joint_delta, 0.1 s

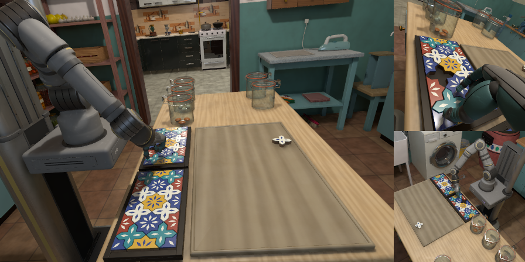R joints 86 33 47 129 21 46 -95, 312 -69 826, -26 26 -93, 70 71 0, 22, tips 13 15 105, 13 63 105, 5 36 61. Torso joints 507. Base. Camera 491 -727 1223, -4 90 -44, 100 1 -8

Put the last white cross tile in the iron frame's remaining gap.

R481472536483530483525501t500500500m500500501 B500500500
